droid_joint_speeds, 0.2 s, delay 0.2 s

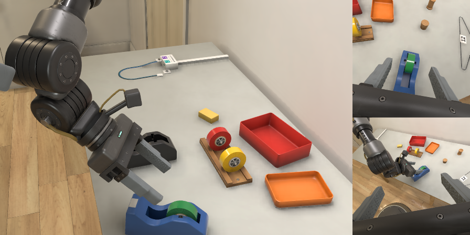R joints 158 64 -117 139 -40 21 -49, 400 -199 1240, 43 66 -62, 83 -55 0, 110. L joints 102 -4 -117 110 -76 -44 21, 559 6 921, 73 -9 -68, -12 -99 0, 72. Torso joints 703. Camera 606 -522 1390, -3 84 -54, 100 4 1

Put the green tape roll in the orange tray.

[-0.01, -0.01, 0.00, 0.00, 0.00, 0.00, 0.00, 0.00, -0.02, -0.04, -0.25, -0.24, 0.44, -0.01, -0.29, 0.52, 0.001]
